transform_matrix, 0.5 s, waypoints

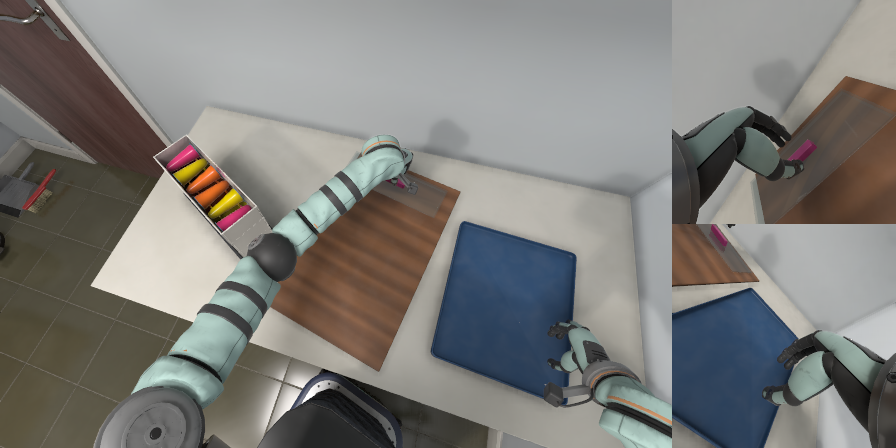R 508 -208 134, 0 0 -100, 98 21 0, 38, tips 13 14 105, 18 64 105, 3 65 106. L 725 221 83, 0 0 -100, -100 -2 0, 30, tips 13 -18 104, 18 -61 105, 3 -61 105. Base. Camera 277 84 760, 33 27 -91, 55 -84 -5
right matrix: -0.208 0.978 -0.002 0.508 0.978 0.208 0.001 -0.208 0.001 -0.001 -1.000 0.134; gripper: 0.038; thumb: 0.013 0.014 0.105; index: 0.018 0.064 0.105; middle: 0.003 0.065 0.106
left matrix: 0.016 -1.000 -0.001 0.725 -1.000 -0.016 -0.001 0.221 0.001 0.001 -1.000 0.083; gripper: 0.030; thumb: 0.013 -0.018 0.104; index: 0.018 -0.061 0.105; middle: 0.003 -0.061 0.105
base: 0.000 0.000 0.000

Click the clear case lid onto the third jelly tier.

right matrix: -0.208 0.978 -0.002 0.508 0.978 0.208 0.001 -0.208 0.002 -0.002 -1.000 0.134
left matrix: 0.036 -0.999 -0.001 0.743 -0.999 -0.036 0.000 0.238 0.000 0.001 -1.000 0.066
